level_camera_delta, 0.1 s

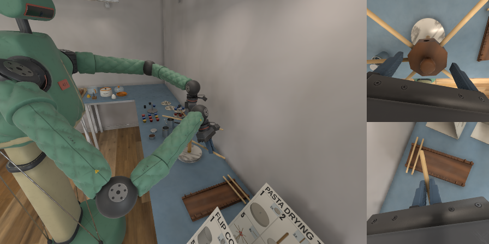R 162 534 680, 35 90 -26, -58 -1 -81, 9. L 64 490 955, 0 100 0, 6 0 -100, 106. Base. Camera 789, 1 48 88, 100 -3 0

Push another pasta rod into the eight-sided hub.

R465467522502484501491 L501501500500459499500 B500500500
